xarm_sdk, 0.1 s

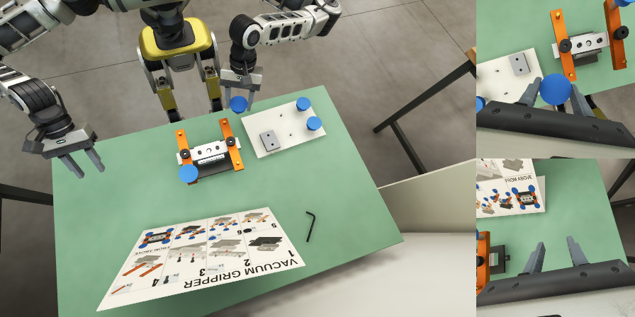R 491 -318 187, 58 2 -82, 4 -100 0, 43. L 408 129 184, 30 -14 -94, -44 -90 -1, 55. Base. Camera 758 -6 762, -30 13 -94, 30 95 4
right.set_servo_cartesian([490.8, -317.7, 186.7, 179.9, -35.2, 2.1])
right.set_gripper_position(336)
left.set_servo_cartesian([407.7, 128.5, 184.0, -179.5, -19.3, -26.4])
left.set_gripper_position(422)
base.move(0.0, 0.0, 0.0)

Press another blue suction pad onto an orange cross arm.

right.set_servo_cartesian([490.8, -317.7, 186.7, 180.0, -35.2, 2.1])
left.set_servo_cartesian([410.2, 74.8, 184.0, -180.0, -19.8, -33.5])
left.set_gripper_position(345)
base.move(0.2, -0.1, 0.0)
